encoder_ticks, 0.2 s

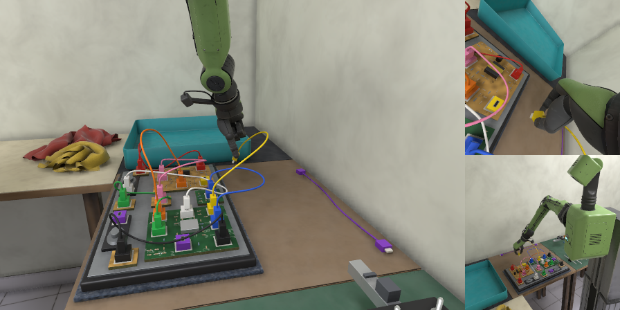R joints -57 91 91 -8 74, 337 -556 115, -6 -28 -96, 98 17 -11, 5, tips 16 34 124, 15 63 126, 7 45 62, -10 43 55. Torso joints 812. Base. Camera -405 -666 359, 94 15 -32, 15 -99 -1
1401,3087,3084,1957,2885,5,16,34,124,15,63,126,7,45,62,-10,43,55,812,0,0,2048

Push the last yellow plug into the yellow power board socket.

1353,3143,3153,1866,2829,0,18,52,118,18,44,119,7,45,62,-10,42,56,812,0,0,2048
